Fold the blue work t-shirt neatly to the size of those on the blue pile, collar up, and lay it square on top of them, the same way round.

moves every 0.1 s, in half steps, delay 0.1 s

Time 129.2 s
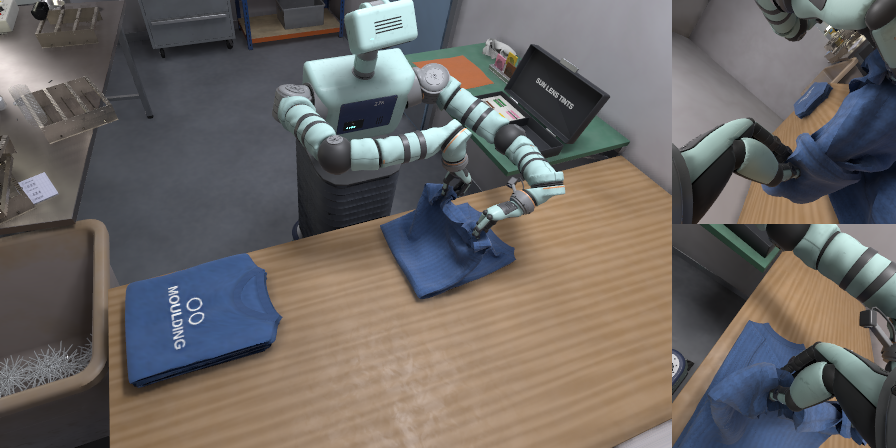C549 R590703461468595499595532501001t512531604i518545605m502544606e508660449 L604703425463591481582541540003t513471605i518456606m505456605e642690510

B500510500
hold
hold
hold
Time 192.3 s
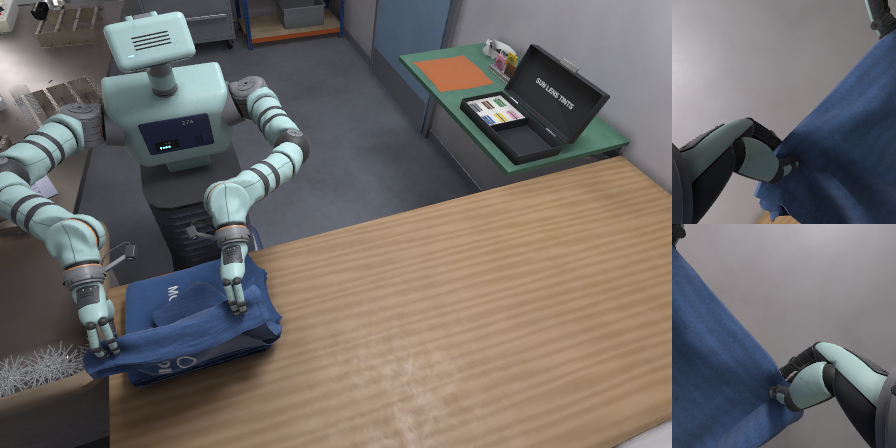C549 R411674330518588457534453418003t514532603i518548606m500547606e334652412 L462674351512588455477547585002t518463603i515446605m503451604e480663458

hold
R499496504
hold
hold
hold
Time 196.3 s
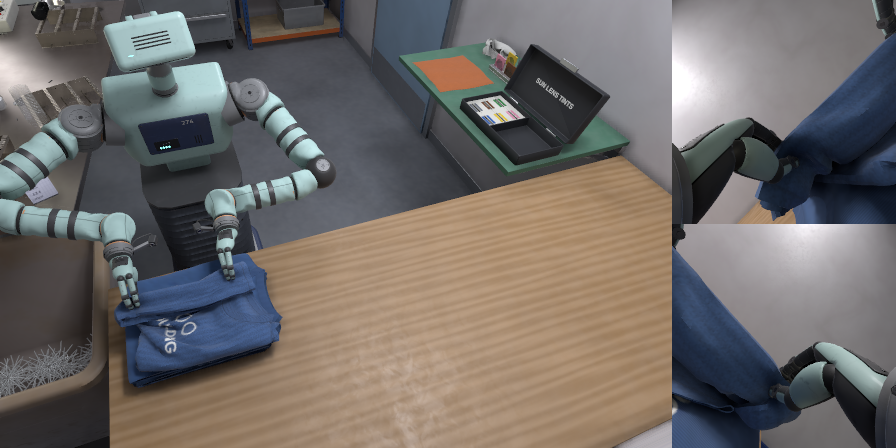C549 R393716376527571435527430434003t515533603i518549606m504548606e303678417 L444716397519571432481571568002t518463603i515446605m505451605e498700477

R495520517496500499500 L493520518495500497500
R495518517494500499500 L495518517493500497500
R495516515494500499500 L495516515
R496514511496500499500 L496512511496500499500
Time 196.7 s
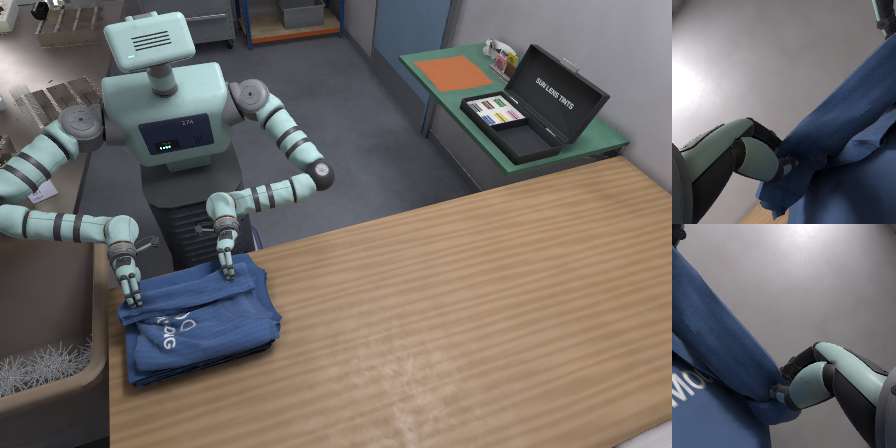C549 R391721380528568432526427437003t515533603i518549606m504548606e303683418 L442721400520568429482573565002t518463603i515446605m505450605e497705479

R497506507 L499506506
L501500504
R500498502
hold
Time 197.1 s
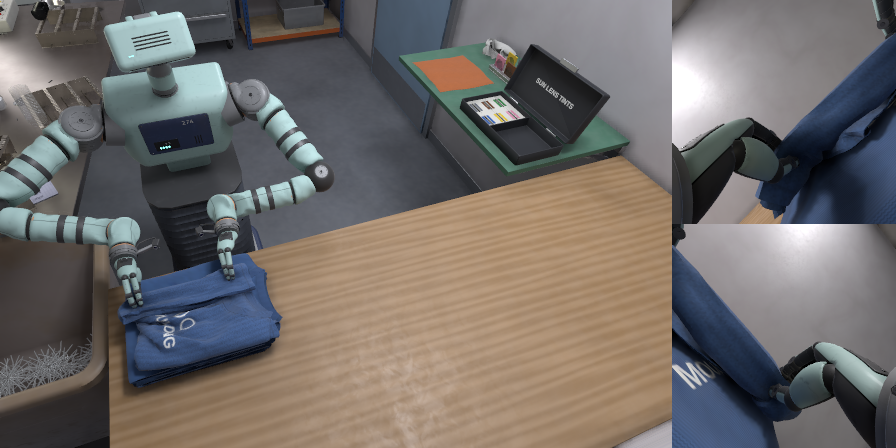C549 R391723381528567431526426438004t515533603i518549606m504548606e302685419 L442723401520567428483575564002t518463603i515446605m505450605e497707480

hold
hold
L500498502
L500498500
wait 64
R501498504502500500500 L500498502502500502500
R501500504504500501500t502526487i498479490m500491494 L501498504t498478489i501518494m499505497
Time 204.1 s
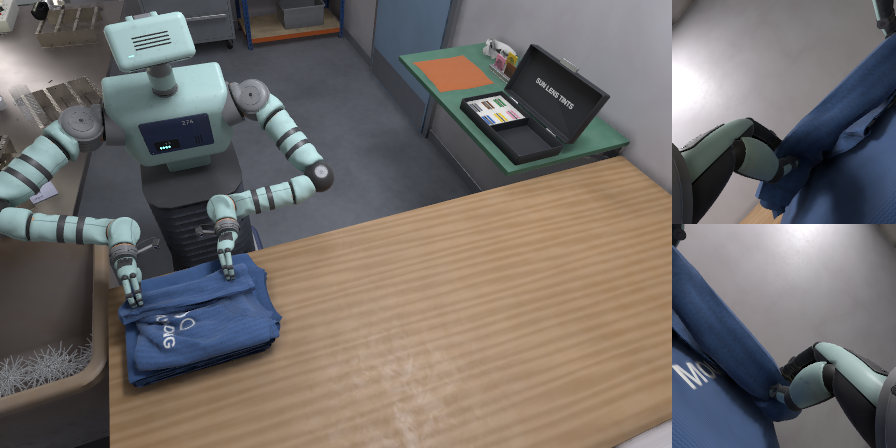C549 R391723381528567431526426438003t515533603i518549606m504548606e302685419 L442723401520567428483575564002t518463603i515446605m505450605e497707480

R498498502504500501500t499499501i500504500m500511500 L501498504504500501500t495506501i501497501m499488501
R498498502504500501500t498470502i500528500m500527500 L501498504504500501500t494534503i501477501m499472501
R499498504505500503500t498463501i499533499m500532499 L499498504504500501500t495542502i502472500m500469500
R501498504505500503500t498462498i499533497m500526499 L498498502507500503500t497541498i502474498m500476499
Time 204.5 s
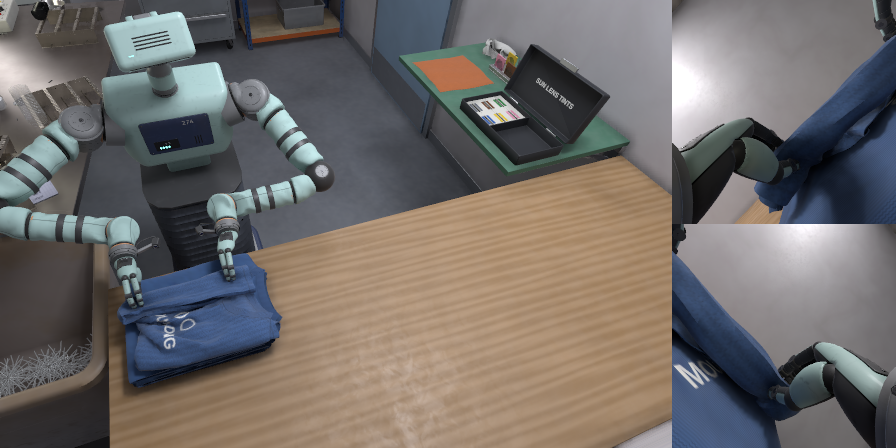C549 R391723381528569433526428436017t514528605i519556607m503558607e302684419 L442723401519569430482572567018t515470604i516440606m503439606e497706480

R500496502507500503500t499481498i499515498 L500498502509500503500t499520497i501488498m500489498e501490494
R498500502509500503500t500487497i500504499m500505499 L501500504509500503500t500514497i501497499m500497499
R498500502509500503500t500491497i500498500 L501500504509500503500t500509498i500501500
R500498502509500503500 L498500502509500503500
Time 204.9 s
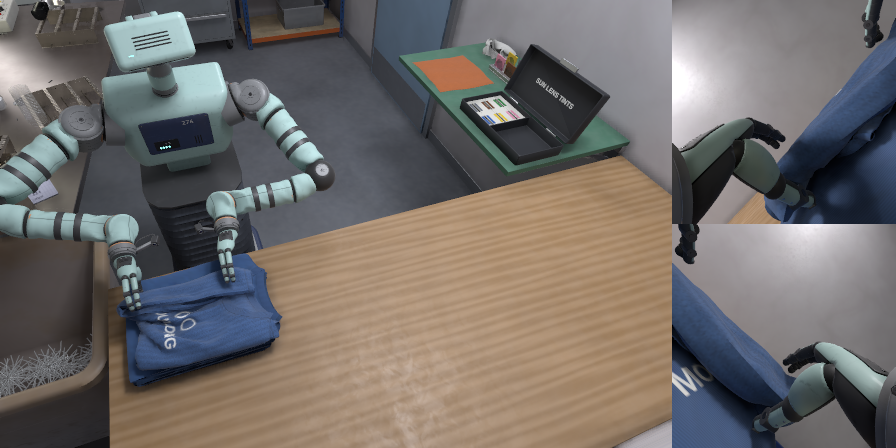C549 R390723382526573437528432432073t513498605i518585605m503583606e302683418 L442723402518573434480568570073t513502605i518416605m503417605e497705479

R500498502509500504500t499491498e506484497 L498500502511500502500t499508497
R501498504511500504500 L499500504511500504500
R501498504511500504500m500499500 L499498504511500504500
R499498504511500504500 L498498502513500504500
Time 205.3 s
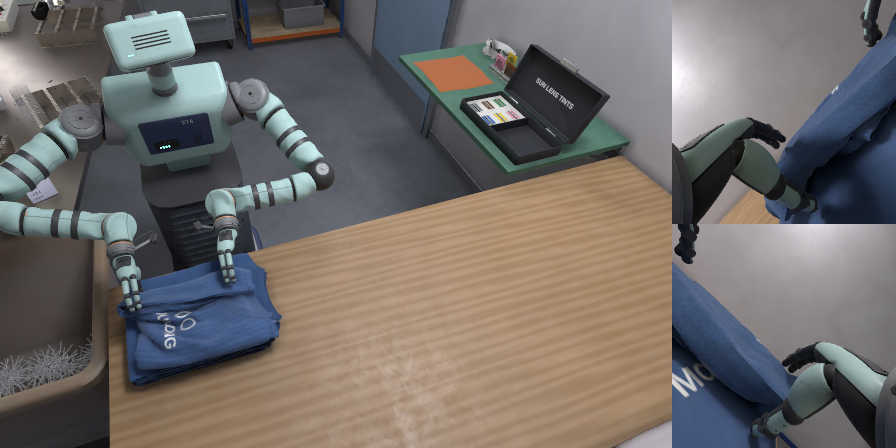C549 R390723382524578443529438428077t512494604i518583605m503584605e302680418 L442724402516578440479562575076t513505604i518417605m503417605e497704479

R500496502511500506500 L498498502513500504500t500505499
R500496500513500506500t500497499 L500496502513500504500t500504500
R500494502513500506500 L500494502513500504500t501503500
R500492502513500506500t501500500 L500492502515498503500t501501500
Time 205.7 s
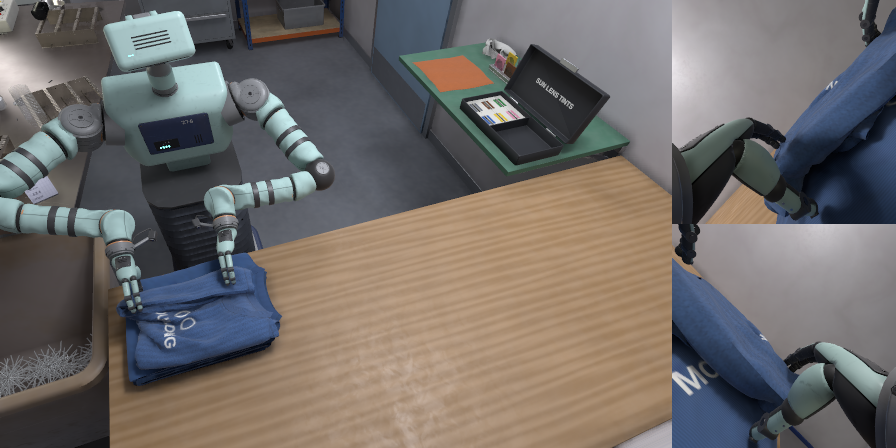C549 R390724382521584450532446422079t512491603i518583605m503583605e302677418 L441724403514584448477554581079t512508603i518417605m503417605e497703478

R500492502516500507500t501504501 L500492500515498503500t500497501e498486486
R502492502516500507500 L500492500515498505500t500495501
R502492502515500505500t500504501e508476497 L500492500517498505500t500495501
R502488500515500505500 L498490500517498505500
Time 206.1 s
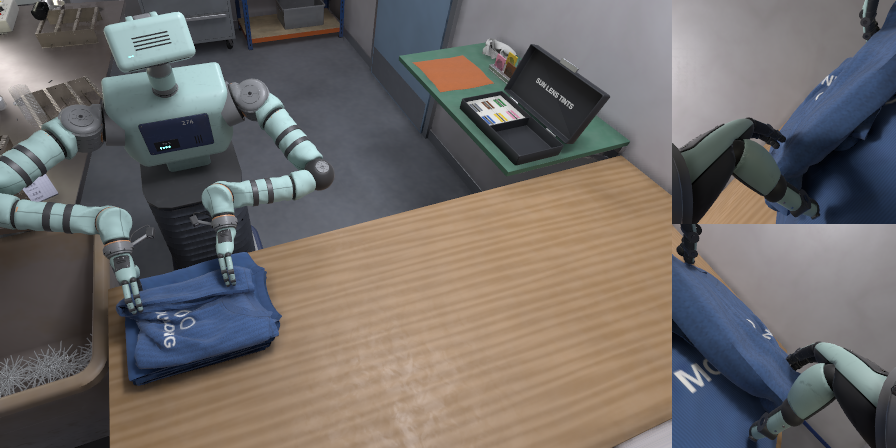C549 R390723383516590460534457417077t513493604i518583605m503583605e303673417 L441723403512590458474543587078t513508604i518417605m503417605e497701476

R502486500516500507500 L498486500515498503500
R502482500516500507500 L500482498515500503500
R504478497515502505500 L501478496515498505500
R504478497515502505500 L501476494515498505500
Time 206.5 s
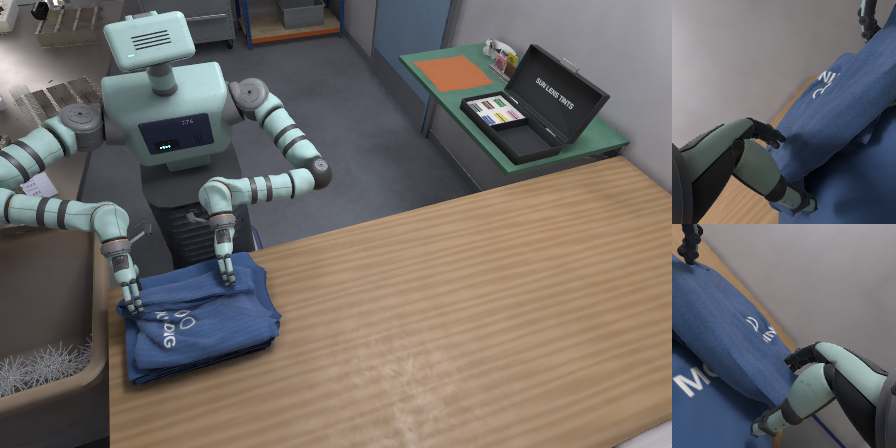C549 R390721382512595471536469412075t513495604i518583605m503583605e304667417 L441721402509595470473531591075t513504604i518417605m503417605e495698473

R503476495515502505500 L501474494515498505500
R505476495513502506500 L501474494515498505500
R505480495511500506500 L501478494513498504500
R505482495511500504500 L503482491511498504500
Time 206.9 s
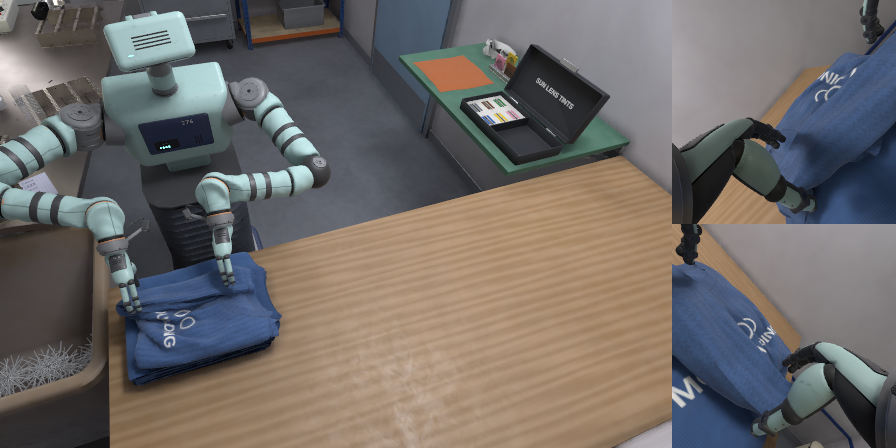C549 R391717381508598482536481409075t513495604i518583605m503583605e306662417 L441716401505598482470519593075t513504604i518417605m503417605e494693470

R507484493511502504500 L502486489511498504500
R506488491509502504500 L500488488509498503500
R508490488509500504500 L501490486509498503500
R510490486509500503500 L505490485509498503500
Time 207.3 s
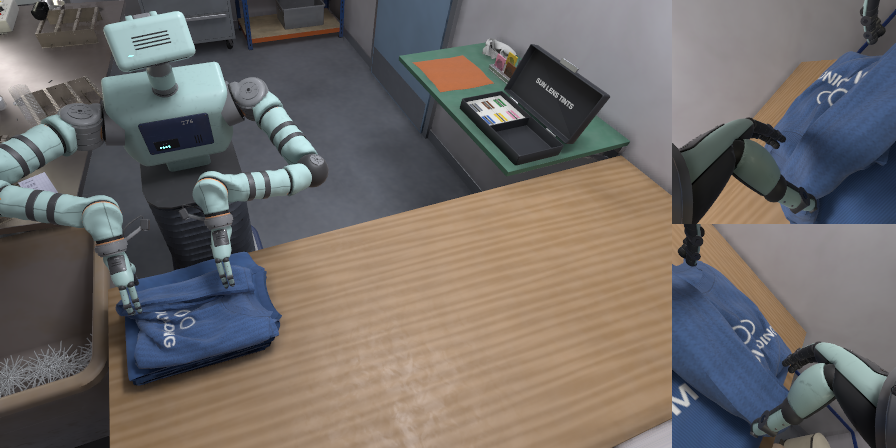C549 R392714380504599490536489407075t513495604i518583605m503583605e309660416 L441714398503599490468510594075t513504604i518417605m503417605e492690467

R510492486507502503500 L505490483507498503500
R510492486507500503500 L505492483505498503500
R509492484506500501500 L505492483505498503500
R509492484504502501500 L505494483504498501500
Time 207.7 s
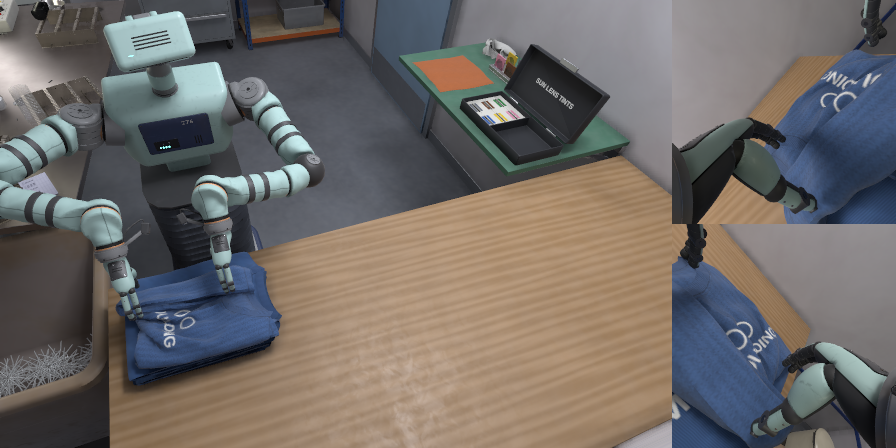C549 R394713376502600497536496407075t513495604i518583605m503583605e312659415 L442713394501600496466504594075t513504604i518417605m503417605e490688465

R508494486502502502500 L505496483504498501500
R506496489502500502500 L504496487
R505496495 L501496494
L500496500500500500500
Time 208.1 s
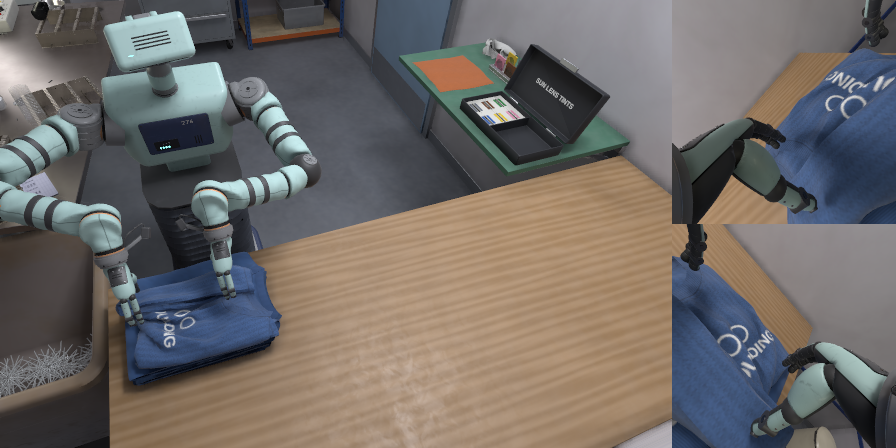C549 R396712372500600500535500406075t513495604i518583605m503583605e315659414 L443712390500600500465500594075t513504604i518417605m503417605e487687463

hold
hold
hold
R500500502504500501500t500498500i500502500m500503500 L498498500504502501500t500502500i500498500m500498500
R502500502507498503500t500494499i500506499m500507500 L496500499507504503500t500506499i500494499m500493500
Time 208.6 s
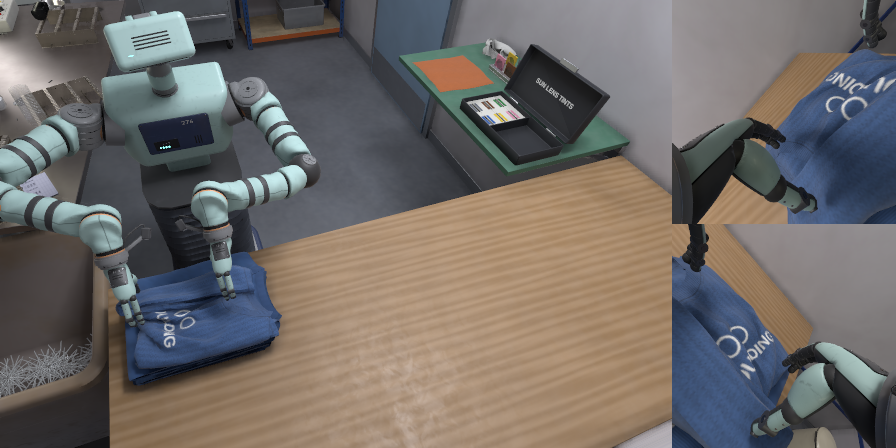C549 R396712372500600500535500406075t513495604i518583605m503583605e315659414 L443712390500600500465500594075t513504604i518417605m503417605e487686463

R504500501509496504500 L491500497509504503500
R505502503509496504500 L489502498511504502500m500496500
R503502504509496504500 L489502498511504504500
R503502504511496504500 L491502497509506504500
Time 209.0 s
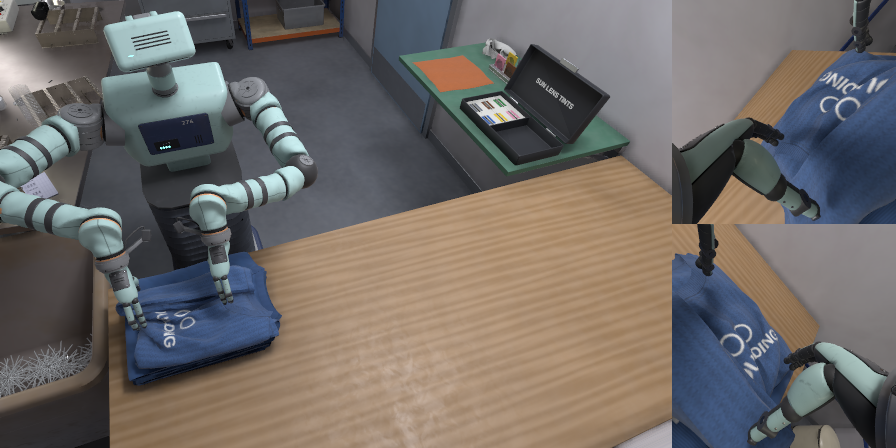C549 R397713372498600506537507407081t513490603i518589604m503589605e317659413 L441713389498600507468493595081t513510603i518411604m503411605e485686462

R503504504511496504500 L492504499509506504500
R503504504509496504500 L492504499511504502500
R503506506509496504500 L492504501511504502500
R503506504509498504500 L492506503509504503500
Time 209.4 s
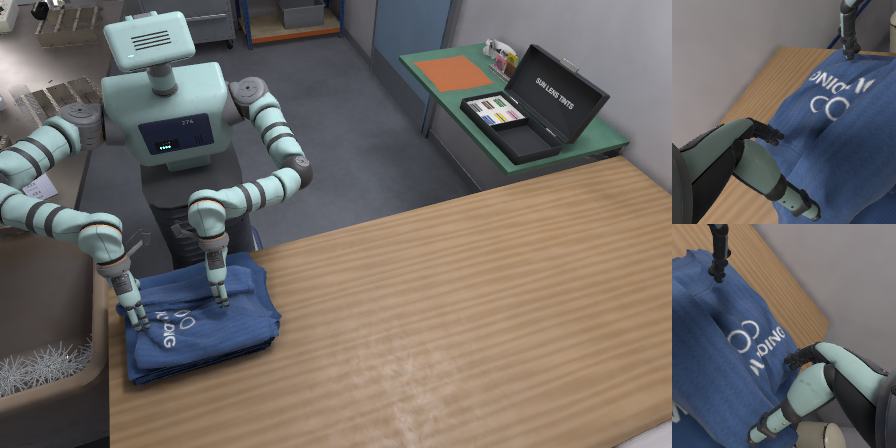C549 R397715373494599514540515409081t513490603i518589604m503590605e320660412 L439714388496599515472485595081t513510603i518411604m503411605e482685460

R501508504509500503500 L495508505507502503500
R501508506507500503500 L499510504507500503500
R500512510507500503500 L497512509507500503500
R498514511505500503500 L496514513507500503500
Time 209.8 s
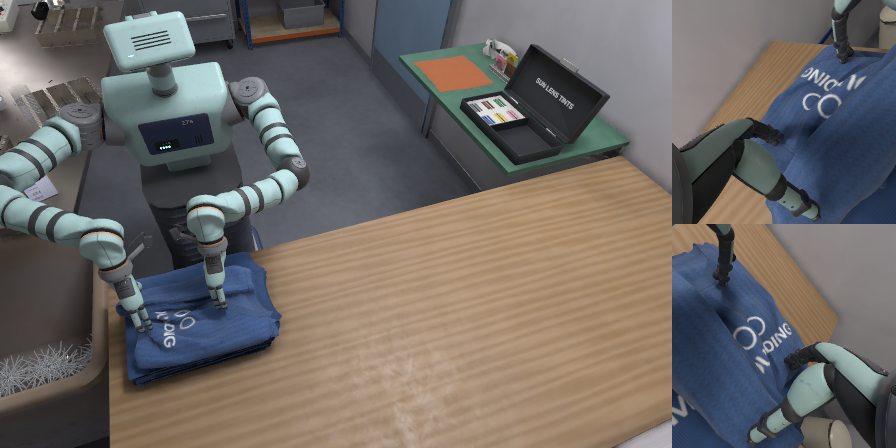C549 R398717374491597520540522411081t513490603i518589604m503590605e322661412 L438717389494598521474478594081t513510603i518411604m503411605e480686459

R494510513505500503500e504500499 L497512515504500501500
R495506517 L495506517
R494502521 L493500519502500500500
R492498524 L494498521
